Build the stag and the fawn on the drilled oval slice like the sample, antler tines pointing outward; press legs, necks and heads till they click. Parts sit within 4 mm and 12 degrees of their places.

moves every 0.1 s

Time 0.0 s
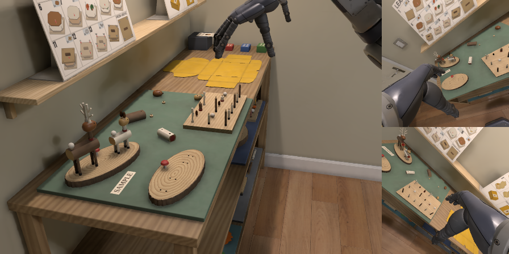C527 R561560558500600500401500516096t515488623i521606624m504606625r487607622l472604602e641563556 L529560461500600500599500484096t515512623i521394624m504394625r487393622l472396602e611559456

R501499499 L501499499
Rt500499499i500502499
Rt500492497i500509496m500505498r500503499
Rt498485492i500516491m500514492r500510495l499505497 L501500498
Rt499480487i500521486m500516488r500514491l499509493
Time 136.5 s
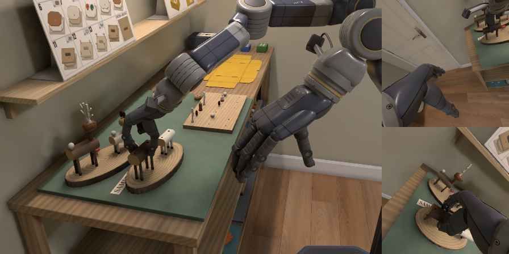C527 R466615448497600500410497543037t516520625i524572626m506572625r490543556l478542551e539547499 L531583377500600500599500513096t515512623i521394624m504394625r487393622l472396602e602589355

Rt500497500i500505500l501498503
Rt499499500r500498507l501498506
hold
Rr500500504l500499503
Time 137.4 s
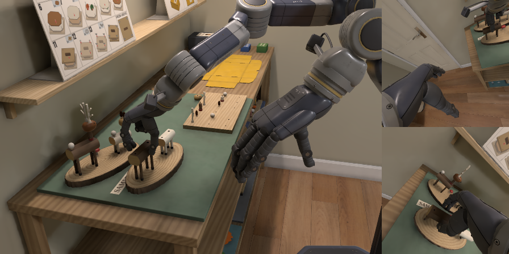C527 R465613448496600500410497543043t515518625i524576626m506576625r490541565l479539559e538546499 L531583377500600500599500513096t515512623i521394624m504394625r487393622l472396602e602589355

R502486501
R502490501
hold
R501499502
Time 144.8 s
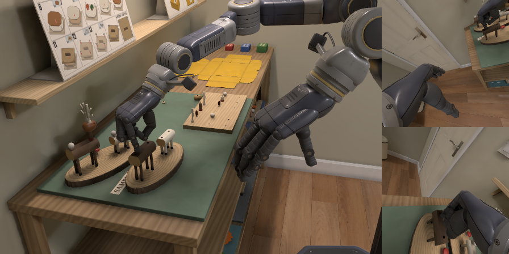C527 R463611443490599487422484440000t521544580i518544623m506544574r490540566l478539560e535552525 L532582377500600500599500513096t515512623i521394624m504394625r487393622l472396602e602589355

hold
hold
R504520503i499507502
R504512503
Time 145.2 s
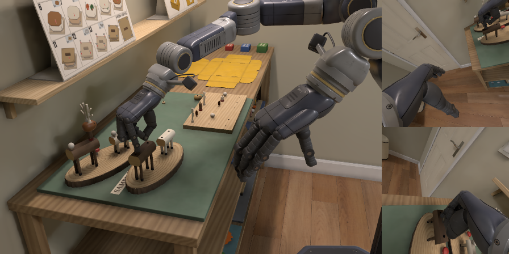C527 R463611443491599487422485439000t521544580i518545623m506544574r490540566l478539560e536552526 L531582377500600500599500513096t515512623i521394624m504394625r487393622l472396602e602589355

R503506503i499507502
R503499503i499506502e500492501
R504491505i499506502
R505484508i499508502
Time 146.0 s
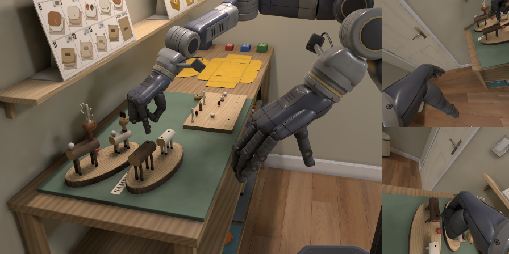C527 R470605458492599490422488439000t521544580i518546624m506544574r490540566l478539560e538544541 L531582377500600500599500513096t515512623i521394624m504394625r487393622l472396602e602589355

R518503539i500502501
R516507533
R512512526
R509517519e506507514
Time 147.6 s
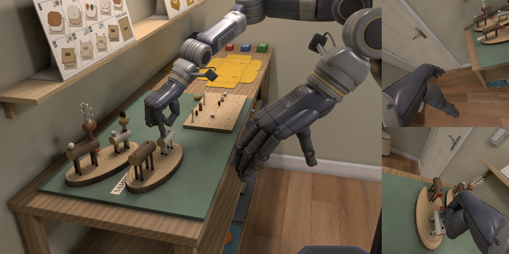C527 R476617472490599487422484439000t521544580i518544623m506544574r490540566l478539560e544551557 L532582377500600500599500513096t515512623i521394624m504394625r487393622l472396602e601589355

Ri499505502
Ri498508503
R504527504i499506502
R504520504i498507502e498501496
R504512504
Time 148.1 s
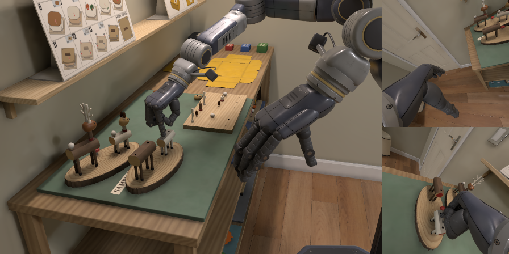C527 R476617472491599487422485439000t521544580i518545624m506544574r490540566l478539560e544550557 L532582377500600500599500513096t515512623i521394624m504394625r487393622l472396602e601589355

R503506503i498507502
R502500503
R502493503
R503488505i498507502
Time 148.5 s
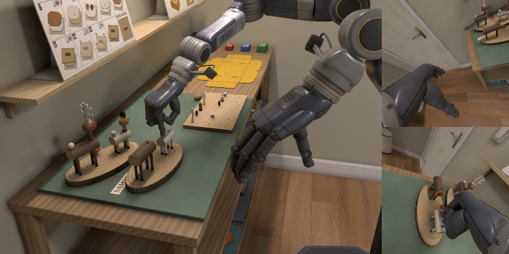C527 R477616473493599489422488439000t521544580i517549625m506544574r490540566l478539560e544548557 L530583377500600500599500513096t515512623i521394624m504394625r487393622l472396602e601589355

R506489510i500502501
R508495515i500499500e506493512
R506502512i501496499e504498507
R503508506
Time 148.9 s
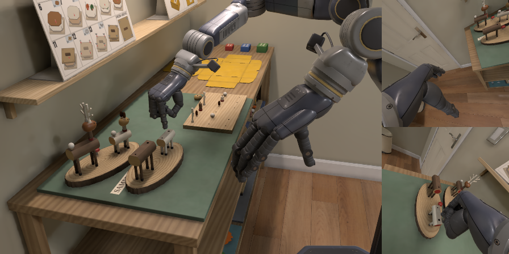C527 R479614478492599490422488439000t521544580i517549625m506544574r490540566l478539560e547546562 L531582377500600500599500513096t515512623i521394624m504394625r487393622l472396602e602589355

R502510502
R501510501
R501510501
R502512501
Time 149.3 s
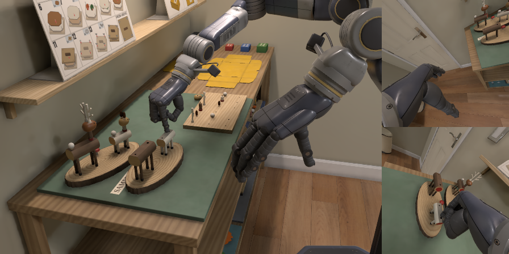C527 R479616478492599489422487439000t521544580i518547624m506544574r490540566l478539560e547548562 L531582377500600500599500513096t515512623i521394624m504394625r487393622l472396602e602589355

R502517502
R502521502i499502501
R503525503i499504501
R504528503i499504501
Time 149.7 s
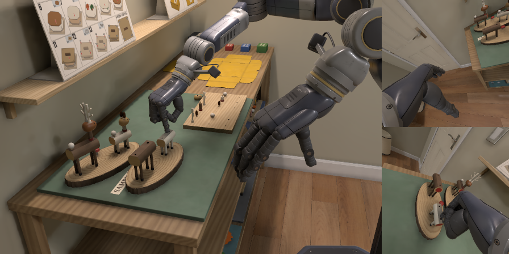C527 R478617478490599487422485439000t521544580i518543623m506544574r490540566l478539560e547550562 L531582377500600500599500513096t515512623i521394624m504394625r487393622l472396602e601589355

R504528503i499504501
hold
Ri499505502
Ri499506502
R504525503i498507503
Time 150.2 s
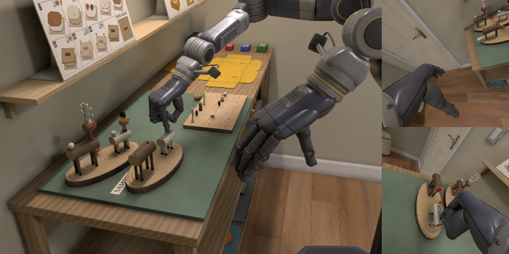C527 R478617478490599487422484439000t521543581i518543623m506544574r490540566l478539560e547551562 L532582377500600500599500513096t515512623i521394624m504394625r487393622l472396602e601589355

R504516503i498508503e499499498
R504505503e499493499
R503497502i498510503e499493499
R502491501e501493502
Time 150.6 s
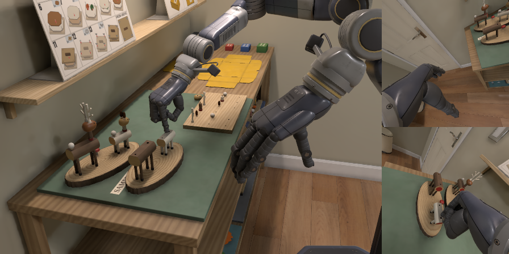C527 R479616478493599490422488439000t521544580i517551626m506544574r490540566l478539560e547548562 L530583377500600500599500513096t515512623i521394624m504394625r487393622l472396602e601589355

R502490501
Ri500497499
Ri501494498
hold
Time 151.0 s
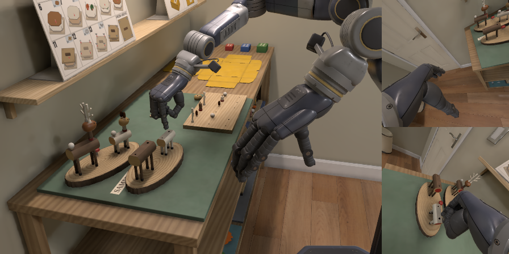C527 R479614478493599490422488439000t521544580i517549625m506544574r490540566l478539560e547546562 L531582377500600500599500513096t515512623i521394624m504394625r487393622l472396602e601589355

R500500500
hold
Rt500500502i500503501
Rt499498518i498517504
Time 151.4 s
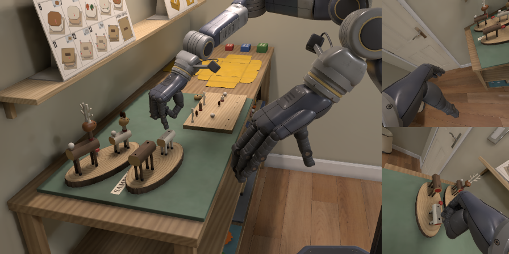C527 R479614478493599490422488439000t521544581i517549625m506544574r490540566l478539560e547546562 L531582377500600500599500513096t515512623i521394624m504394625r487393622l472396602e601589355

Rt497481538i497537504
Rt495458541i498548499
Rt496448525i500540496l501500500
hold
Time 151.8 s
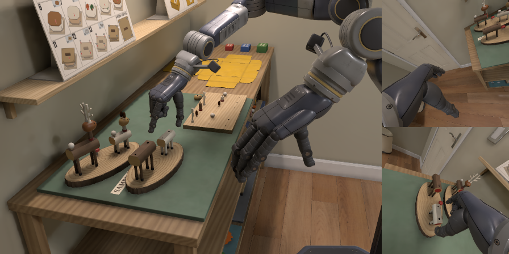C527 R479614478493599490422488439058t516500626i515601625m506544574r490540566l478539560e547546562 L531583377500600500599500513096t515512623i521394624m504394625r487393622l472396602e602589355

Rt499481498
Rt499493498i500503499
hold
hold
hold
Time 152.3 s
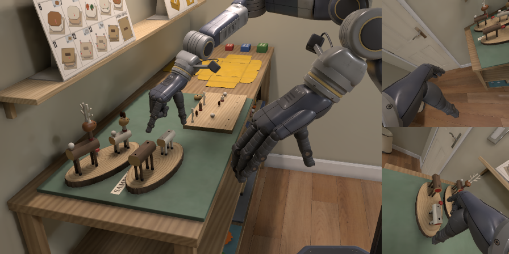C527 R479614478493599490422488439071t515488623i515605624m506544574r490540566l479539560e547546562 L531583377500600500599500513096t515512623i521394624m504394625r487393622l472396602e602589355

R501493501t500512501i500492501
R502485502t500516501i500488502
R505481507t500514499i500488501
R509482513t500510493i500494499
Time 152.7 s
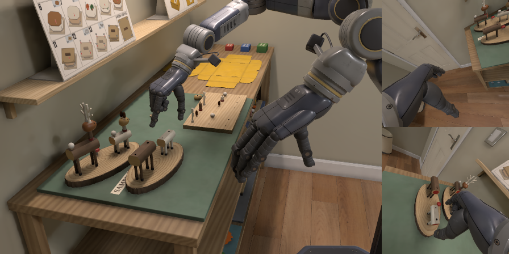C527 R480609480493599490422488439050t515503624i515592627m506544574r490540566l479539560e548544564 L531583377500600500599500513096t515512623i521394624m504394625r487393622l472396602e602589355

R513487520t501512486i500498498e512488516
R515494523t501510484i500494489e515491519
R516498525501500500500t501510489i500490484
R516500525t501512494i501490483
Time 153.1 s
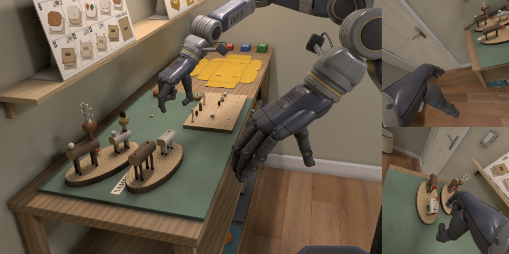C527 R486605489492599490422488439032t516516608i515582617m506544574r490540566l479539560e555540572 L531583377500600500599500513096t515512623i521394624m504394625r487393622l472396602e602589355

R516500525t501510498i501491490
R517500525501500499500t501510499i502490497
R516500525i501489500e519496516
R516499524t499496500i500499500r500500499
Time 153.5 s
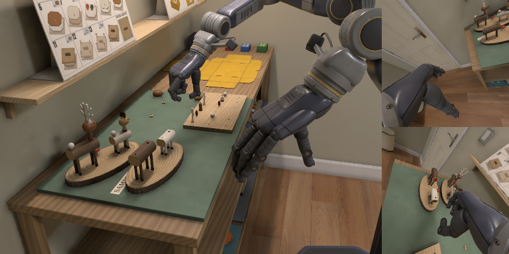C527 R493605500493599491422489439014t517528606i517570608m506544574r490540566l479539560e564539580 L531583377500600500599500513096t515512623i521394624m504394625r487393622l472396602e602589355

R516499524501500500500t499497500i500499499m500500497r500500497l500500498
R516499524t500498500i501496500m500499500r500501500l501500500
R516500525t501502500i501495500m500500501r500500501
R516501525501500499500t501503500i500498500l500500501e523499513
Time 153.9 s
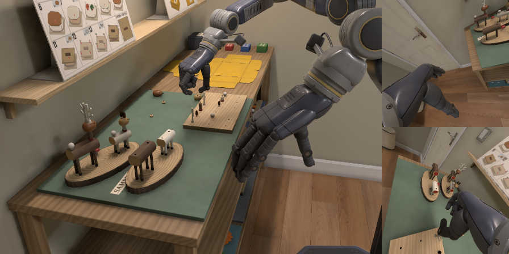C527 R500605511493599492422490439014t517526606i518566608m506543574r490540566l479539559e575539587 L531583377500600500599500513096t515512623i521394624m504394625r487393622l472396602e602589355

R516501524t500503499i500498499m500501500r500500499e522499511
R516503524t500502500i500499500r499500500e524502511
R515507523501500500500t500499500i500498500r500500499
R514511521t500501499i500496499m500500497r500500498l501501498
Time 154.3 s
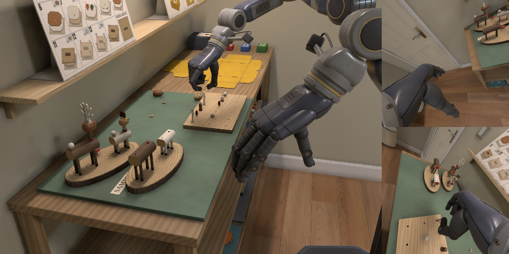C527 R506607520493600493422491439011t517528606i518565607m506544574r490540566l478539559e586540592 L531583377500600500599500513096t515512623i521394624m504394625r487393622l472396602e602589355

R512516518t500500499i500499500m500500501r501500500l501500500
R510521515t500503499i500497499m500500499r500500499l500500499
R508525512501500500500t500500501i500502501m500500502r500500502l500500501
R506526509l500500501e504511501
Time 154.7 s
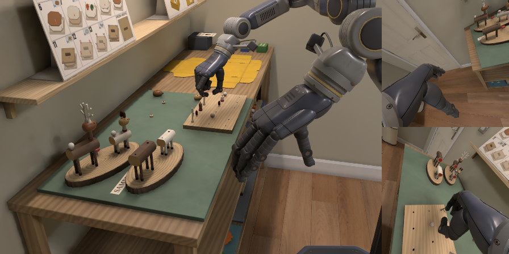C527 R511616528493600494422491439009t517529605i518563607m506544573r490540565l479539559e593546594 L531582377500600500599500513096t515512623i521394624m504394625r487393622l472396602e602589355

R504527505r500500501
R503527504
R502526502
R501524501
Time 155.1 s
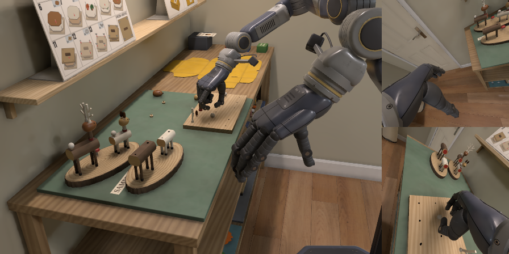C527 R512627530494600495422492438011t517529606i518565608m506544574r490540566l479539560e593553594 L531583377500600500599500513096t515512623i521394624m504394625r487393622l472396602e602589355

R501518500e494508497
R501511500e495503498
R501505500e498502499
Re499503499
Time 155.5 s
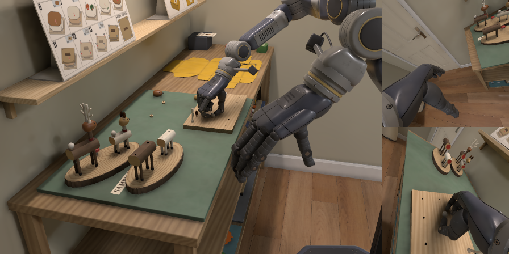C527 R512634530494600495422492439011t517529606i518565608m506544574r490540566l479539560e592556593 L531583377500600500599500513096t515512623i521394624m504394625r487393622l472396602e602589355

hold
hold
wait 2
Rt500505500i500495500
hold
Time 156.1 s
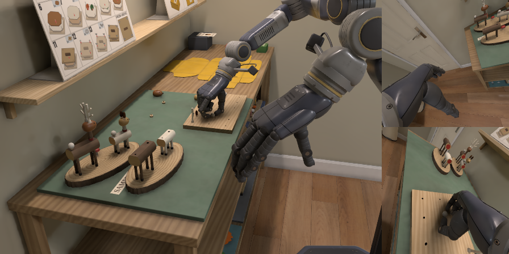C527 R512634530494600495422492439010t517529606i518564608m506544574r490540566l479539560e592556594 L531583377500600500599500513096t515512623i521394624m504394625r487393622l472396602e602589355

Ri500495500
Ri501495500
Rt500499500i500499499
Rt500499499i500498498m500500499r500500499l500500499
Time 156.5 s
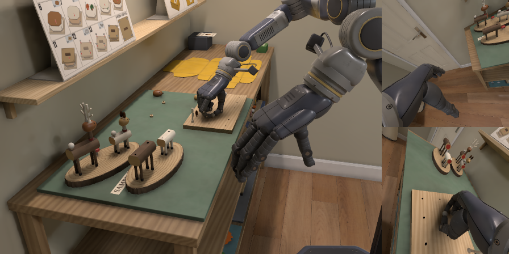C527 R512634530494600495422492439004t517533607i518560608m506544574r490540566l479539560e592556594 L531583377500600500599500513096t515512623i521394624m504394625r487393622l472396602e602589355

Rt500501498i500497498m500500497r500500497l500500497
Rt501503498i501496499l501500497
R501496500m500500497r500500497
R501489500m500500497r500500497l501501498
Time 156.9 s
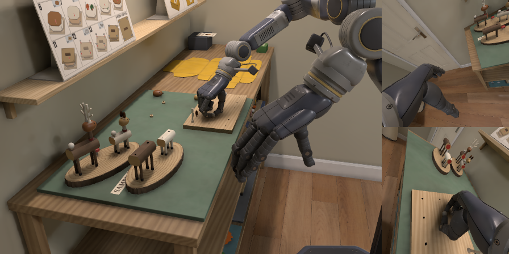C527 R512634530494600495422492439003t518533605i519558608m506544571r490540563l479539557e592556594 L531583377500600500599500513096t515512623i521394624m504394625r487393622l472396602e602589355

R501479499t500503500i500497499m500500497l500500498
R500469498i500496499m500500497r500500497l500500498
R499463497t500503499m500500497r500501498l500501498e499478501
R498461495e496476500
